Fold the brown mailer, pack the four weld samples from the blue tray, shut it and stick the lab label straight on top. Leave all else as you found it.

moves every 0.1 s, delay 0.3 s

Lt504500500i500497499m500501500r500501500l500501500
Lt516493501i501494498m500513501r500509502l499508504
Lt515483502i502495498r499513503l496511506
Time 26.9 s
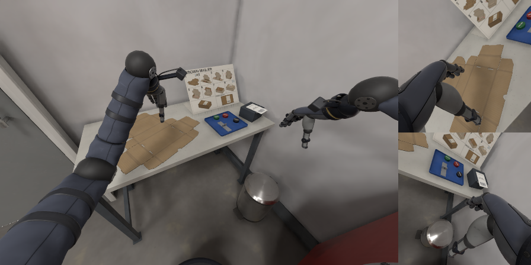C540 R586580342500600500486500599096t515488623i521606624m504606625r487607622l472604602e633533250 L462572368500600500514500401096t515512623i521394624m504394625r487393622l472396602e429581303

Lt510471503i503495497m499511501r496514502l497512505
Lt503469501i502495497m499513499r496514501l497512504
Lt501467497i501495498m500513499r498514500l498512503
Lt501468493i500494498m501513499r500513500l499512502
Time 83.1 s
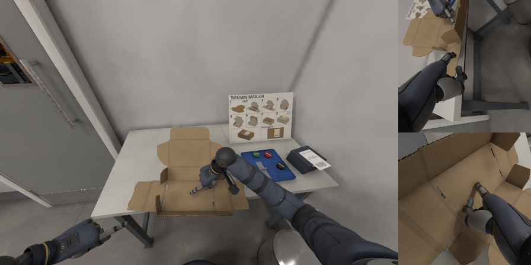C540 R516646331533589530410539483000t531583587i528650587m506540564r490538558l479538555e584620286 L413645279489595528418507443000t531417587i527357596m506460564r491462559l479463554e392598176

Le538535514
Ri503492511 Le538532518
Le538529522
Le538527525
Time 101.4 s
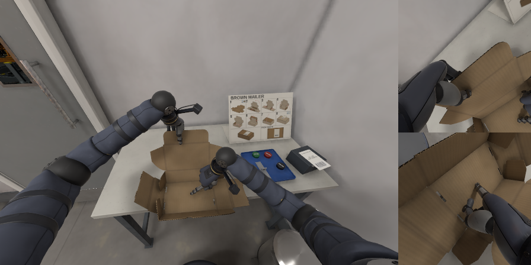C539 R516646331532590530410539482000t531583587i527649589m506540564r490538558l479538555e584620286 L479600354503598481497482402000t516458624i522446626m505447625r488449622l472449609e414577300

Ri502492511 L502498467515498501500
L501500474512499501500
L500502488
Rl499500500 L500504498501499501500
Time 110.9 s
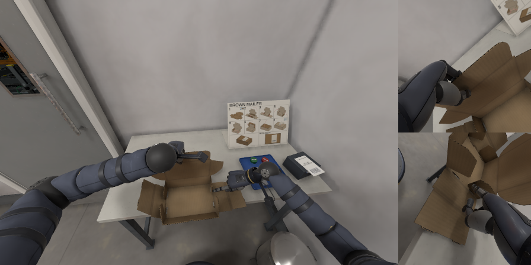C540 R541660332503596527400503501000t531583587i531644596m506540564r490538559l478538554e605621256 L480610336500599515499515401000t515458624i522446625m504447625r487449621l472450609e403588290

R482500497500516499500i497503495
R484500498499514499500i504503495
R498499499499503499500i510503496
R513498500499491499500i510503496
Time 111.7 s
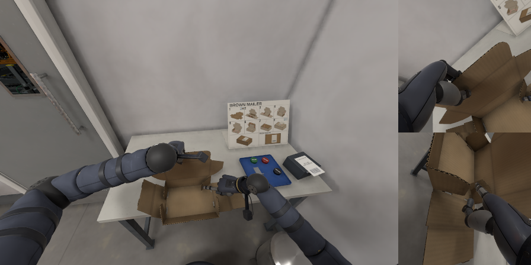C540 R533659327513596524405505530000t531583587i529650588m506540564r490538559l478538554e597627250 L481610335501599515499515401000t515458624i522446625m504447625r487449621l472450609e403588290

R535494492503501502500i493495507
R538490476506508505500i495497504e526479449
R537492466508510507500e520477433
R535498462509510507500e510476427 Li497520490l501501500
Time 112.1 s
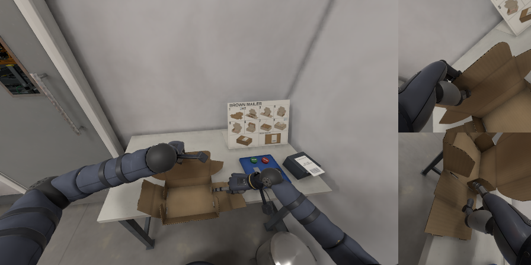C540 R545659329510596526402506517000t531583587i532646593m506540564r490538559l478538554e607620250 L481610335501599515499515401000t515458624i522446625m504447625r487449621l472450609e403588290

R531509459509509507500e498476423
R527519457510508508500e488475425
R526523455511508508500e481474432
R526524457510509507500e468485439 L500506500
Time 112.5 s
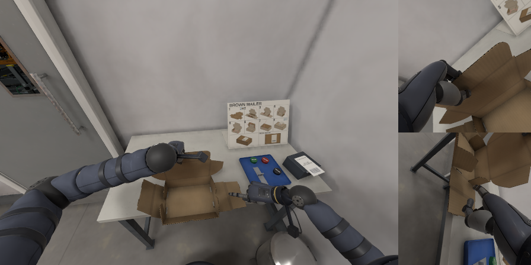C540 R561656317505593536404494529000t531583587i527644597m506540564r490538559l478538554e616610224 L480610336500599515499515401000t515458624i522446625m504447625r487449621l472450609e403588291

R517516472506506505500
R506506490
R501502500500500500500
hold
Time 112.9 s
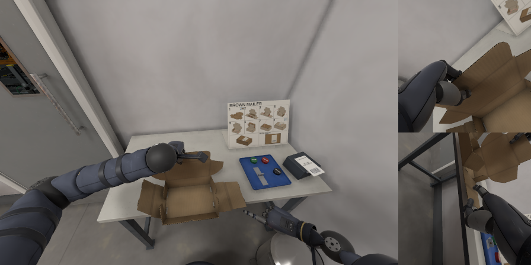C540 R572664298499587549410478538000t531583587i527643597m506540564r490538559l478538554e607600195 L480610336500599515499515401000t515458624i523446625m504447625r487449621l472450609e403588290

hold
R499516506504501502500
R499531512508502505500
R498537515509502507500
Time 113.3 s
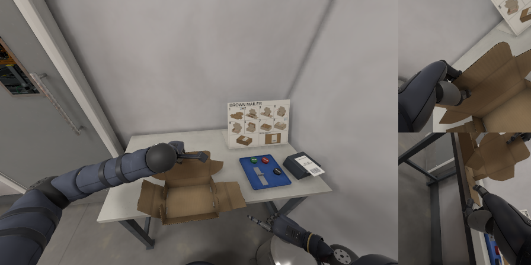C540 R574665295499586551411475539000t531583587i527643597m506540564r490538559l478538554e604600191 L480610335500599515499515401000t515458624i523446625m504447625r488449621l472450609e403588290

R497534515508502507500
R495521516505501504500
R494506517 Li496521490
R494500518500500500500
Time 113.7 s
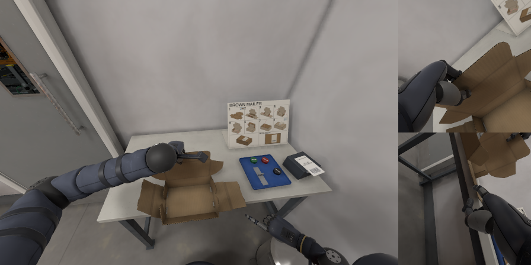C540 R573676300494581559414466539000t531583587i527643597m506540564r490538559l478538554e594612193 L480610335500599515499515401000t515458624i523446625m504447625r488449621l472450609e403588290

R494498516
R496492510
R498486503
R499484500
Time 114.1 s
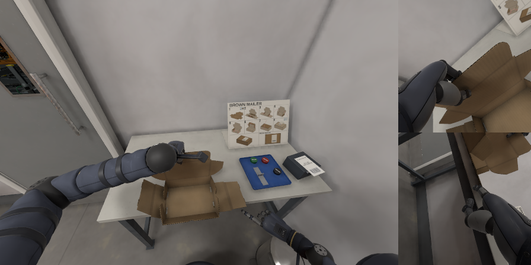C540 R571681307492578563416461538000t531583587i527643597m506540564r490538559l478538554e589619199 L480610335500599515499515401000t515458624i522446625m504447625r487449621l472450609e403588290

R499484501e510491497
R498482503500498499500e515489500
R497480504499496499500i499500500
R497479505498496499500i498501499
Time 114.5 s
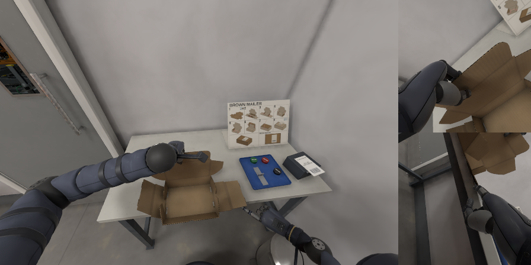C540 R570676309492578562416461538000t531583587i527643597m506540564r490538559l478538554e592618200 L481610335501599515499515401000t515458624i522446626m504447625r487449621l472450609e403588290

R496478506498495498500
R491473510498493497500i498502499
R486468514497491496500i498502498
R481468515496490495500
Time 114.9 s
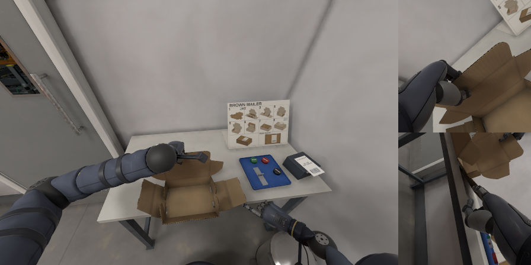C540 R569668310491579561414463535000t531583587i527643598m506540564r490538559l478538554e599613201 L480610335500599515499515401000t515458624i522446626m504447625r487449621l472450609e403588290

R478469514496490494500i500502497
R474472512496490494500i501502496
R471475510496491494500i503503495
R469478507496492494500i503502497
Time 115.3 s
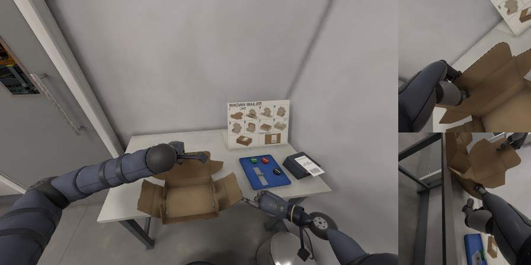C540 R563655315489582556408470525000t531583587i525643597m506540564r490538559l478538554e613607211 L480610335500599515499515401000t515458624i522446626m504447625r487449621l472450609e403588290

R468481504496493494500i503501499
R470491501494496495500i501498504
R473500498491499496500i499497505
R474503496492500496500i497496505
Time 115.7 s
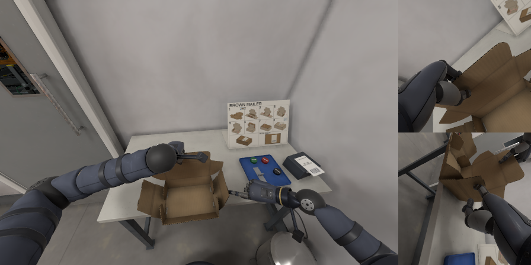C540 R553645319489586550403480514000t531583587i527644595m506540564r490538559l478538554e621604228 L480610335500599515499515401000t515458624i522446626m504447625r487449621l472450609e403588290

R476503496493500493500i495497503
R479505497494500489500i496503496
R482507499494500486500
R485507500494500485500i502503495
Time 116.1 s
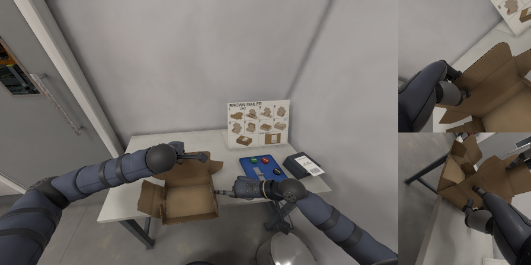C540 R539643318495591540401489511000t531583587i527642599m506540564r490538559l478538554e618610240 L480610335500599515499515401000t515458624i522446626m504447625r487449621l472450609e403588290

R490505500494500486500i507503495
R502498501498500495500i510501497
R514491501502500506500i510500500
R525489502503500509500i509496505e527480475
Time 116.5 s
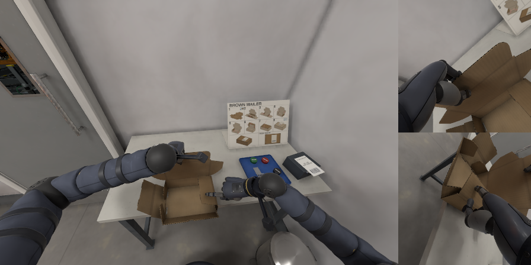C540 R532645317512594532401508511000t531583587i522644595m506540564r490538559l478538554e609617253 L480610335500599515499515401000t515458624i522446626m504447625r487449621l472450609e403588290

R531491503503500507500i505496505e527476475
R533495503500502504500i499497505e525475479
R535498502497504501500i491497505e521475482
R535499501496505500500i490497504
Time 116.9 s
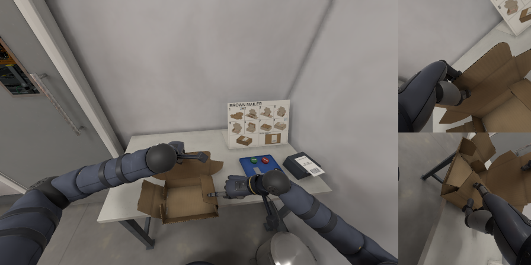C540 R535642317510594532401507512000t531583587i531646593m506540564r490538559l478538554e614613251 L481610335501599515499515401000t515458624i522446626m504447625r487449621l472450609e403588290

R534500500495506500500i490498502
R533500499494509499500i497502498
R531499500493511499500i502503496
R529501499493512501500i504502497
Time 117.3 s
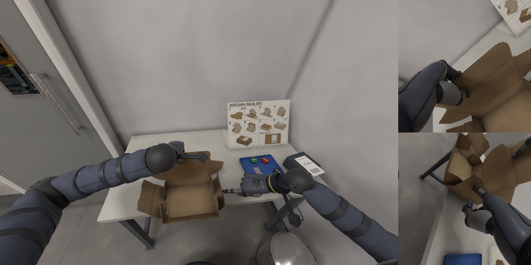C540 R552640317507595530401502516000t531583587i526641600m506540564r490538559l478538554e623602243 L481610335501599515499515401000t515458624i522446626m504447625r487449621l472450609e403588290

R528504498494513502500i504503496
R526506497495512503500i502504495
R524507498496511504500
R515505499498507503500i501504495
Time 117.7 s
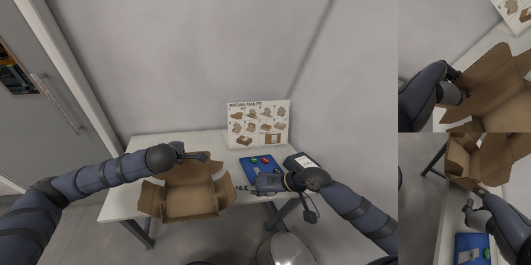C540 R565640316510598519405503531000t531583587i525641600m506540564r490538559l478538554e627597236 L481610335501599515499515401000t515458624i522446626m504447625r487449621l472450609e403588290

Li498522489
Ri500502497
Ri500499500
Ri500498502
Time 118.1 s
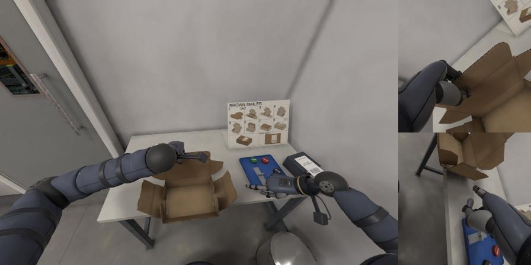C540 R575642315506599512411500545000t531583587i527644596m506540564r490538559l478538554e625598228 L480610335500599515499515401000t515458624i522446626m504447625r487449621l472450609e403588290

Ri500498503 Lt500474488i500521490l500501500
Rt494464530i496460527m500505536r500502535l502498526
Rt489426538i494450530m498549561r497544562l499515549
Rt486422531i495466520m498562553r495558557l493553549
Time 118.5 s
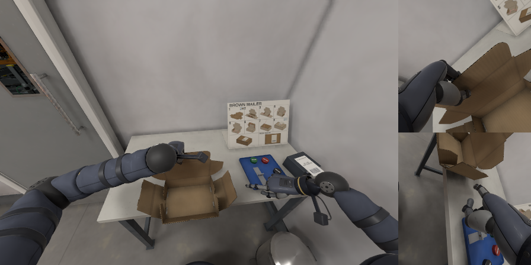C540 R575642315507599512411500545000t531583587i527645594m506540564r490538559l478538554e625598228 L481610335501599515499515401000t514458624i519446625m504447625r487449621l472450609e403588290

Rt489444511i498493505m499554523r498563526l492568521
Rt493468499i499501501r501530503l497546500
Rt497484497m500512500r502513498
Rt499490497i500501500r500507499l501505498
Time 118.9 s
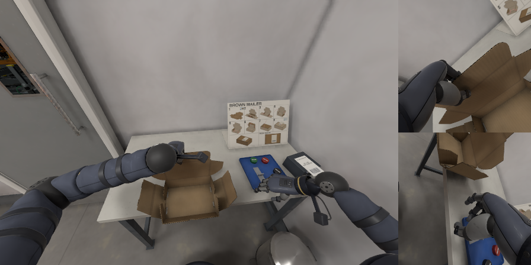C540 R575642315507599512411500545053t522522625i522602624m503578624r487571620l476553605e625598228 L481610335501599515499515401000t515458624i520446625m504447625r487449621l471450609e403588290

Ri500502500l500503499
Ri500502499l500503499
Rl499503498
Ri500501500
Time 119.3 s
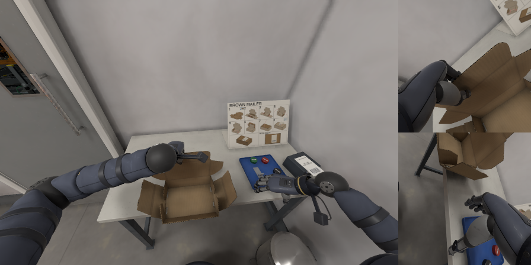C540 R575642315507599512411500545096t515490624i521604625m504605626r488604622l473600604e625598228 L481610335501599515499515401000t515458624i520446625m504447625r487449621l471450609e403588290

Ri500500501
hold
Ri500499500
R500501500
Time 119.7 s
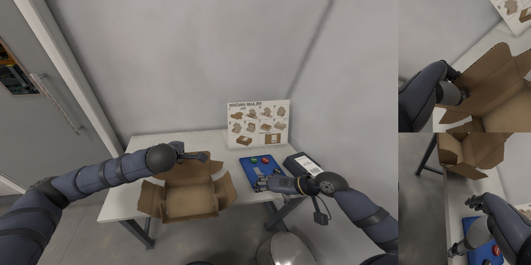C540 R575642315507599512411500545096t516488623i521606624m504606626r487607622l472602604e625598228 L481610335501599515499515401000t515458624i520446625m504447625r487449621l471450609e403588290

Re497499499 L499507501e499499497
Ri500504499e497495499 Le499496496
Re497491499 L499506500e499495495
Re497491499 Le499496495
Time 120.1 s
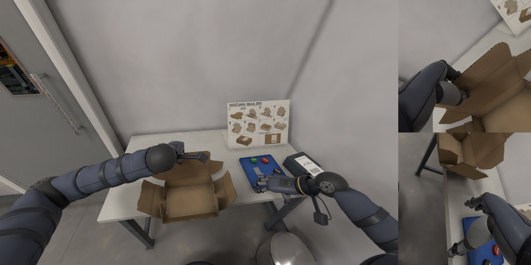C540 R575642315507599512411500545096t516487623i521602625m504606626r487607622l472601604e625598228 L481610335501599515499515401000t515458624i520446625m504447625r487449621l471450609e403588290

R499500501e498493500 Le499497496
R499500501e499497500
hold
hold
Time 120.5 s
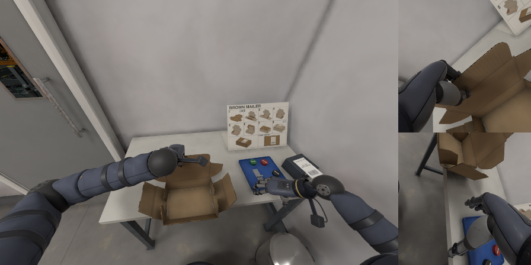C540 R575647315507599512411500545096t516488623i521604625m504606626r487607622l472601604e624600228 L481615335500599515499515401000t515458624i520446625m504447625r487449621l471450609e402591289

hold
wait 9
R493501500497505505500t499510502i500495501m500495500r500495500l500495503 L499506501
R486502500494509511500i500488501m500488500r500488500 L499505502
R483502499494510514500t500509501l500495502
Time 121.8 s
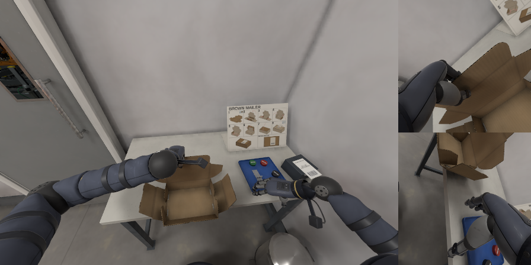C540 R575648315507599512411500545096t516488623i521605625m504606626r487607622l472602604e623600228 L481616335500599515499515401000t515458624i520446625m504447625r487449621l471450609e402591289

R483502499494510514500t500505500i500494499m500496500r500491499l500497501 L499505502
R484503499494510514500t500504500i500500499m500496500r500496500
R484503499494510514500m500499500 L499505502
R484503499494510514500t500511501i500495501m500496500
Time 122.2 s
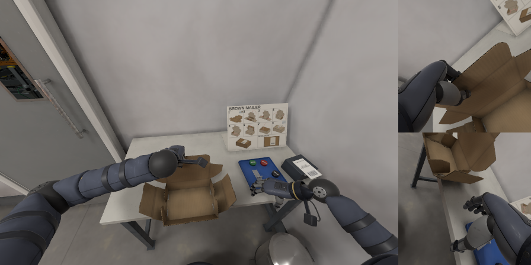C540 R569649314492600505418491556081t515498625i521592626m504595626r487596622l473594607e621604227 L481616336500599515499515401000t515458624i520446625m504447625r487449621l471450609e402591288

R483503499494510514500t500502500i500499500m500500499l499503499 Lt499474488r501503499l502501499
R483503499494510514500t500510500i500495500m500497499
R484503498494510514500t500496499i500502499m500499500
R484504498494510513500
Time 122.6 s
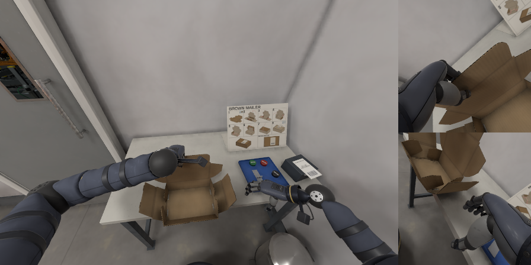C540 R561650313471596499431480569071t515505625i521590626m504593626r487593622l473591609e616610224 L480616336501599515499515401000t515459624i520446625m504447625r487449621l471450609e402591289

R483504498494510513500
R483503498494510514500
R483503498494509512500
R480499498498508504500
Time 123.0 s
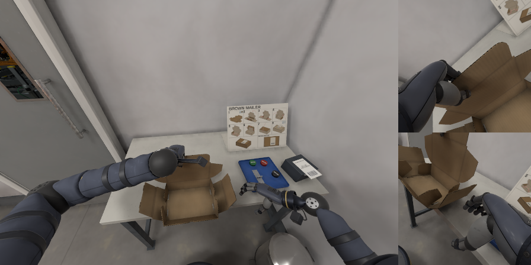C540 R553651312452588496447474581073t515504624i521591625m504592625r487593622l473592608e609615220 L480616336501599515499515401000t514458624i520446625m504447625r488449621l472450609e402591289

R477494497502506495500
R475491496504505490500
R474490496505506489500e479510490
R474491496506507489500e468515488
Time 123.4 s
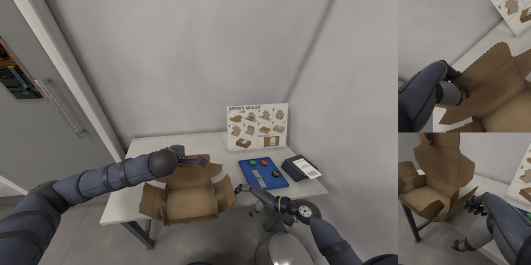C540 R544651311442581499461473588074t515502624i521591625m504592625r487593622l472592608e603619215 L480616336501599515499515401000t514458624i520446625m504447625r488449621l472450609e402591289

R475492497506508488500e459517486
R476494497507509487500i501501500e453516485
R475496496507509487500e454512484 L499505500t500474488l500501499
R474498495508508488500e458506483
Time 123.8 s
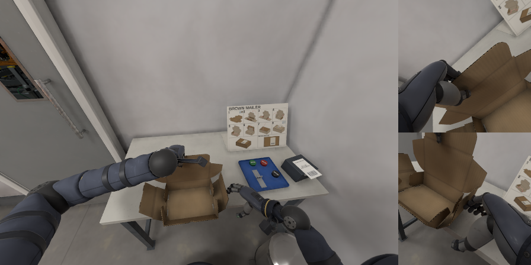C540 R534648310456589510465473590074t515502624i520591625m504592625r487593622l472592608e594623211 L480616336501599515499515401000t514458624i520446625m504447625r488449621l472450609e402591289

R475500494509508489500e461500480
R476503491510506491500e469493475
R477506489511504494500i500500501e478487472
R479511489513503497500e486484473
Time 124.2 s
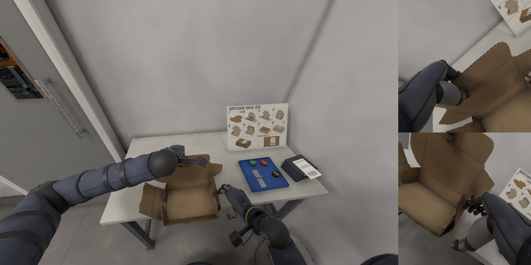C540 R524646308475594525472468590074t515502624i521592625m504592625r487593622l472592608e574628204 L480616336501599515499515401000t515458624i520446625m504447625r488449621l471450608e402591289

R481513492512501500500e492486479
R487509499506498501500i501498500e503498498
R494504508500497500500e513509516
R497501513498496499500i502498500e518514525
